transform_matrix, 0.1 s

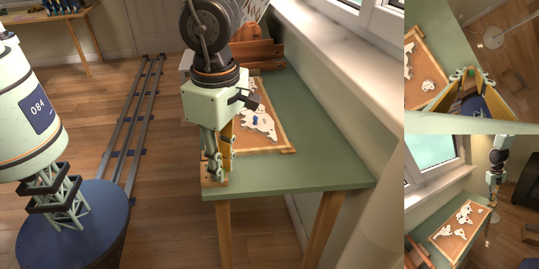R 675 -249 54, 0 0 -100, -59 -81 0, 28. Camera 660 -680 504, -4 78 -62, 99 -3 -10
matrix: 0.806 -0.592 -0.004 0.675 -0.592 -0.806 0.000 -0.249 -0.003 0.002 -1.000 0.054; gripper: 0.028

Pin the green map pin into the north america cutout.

gripper: 0.000
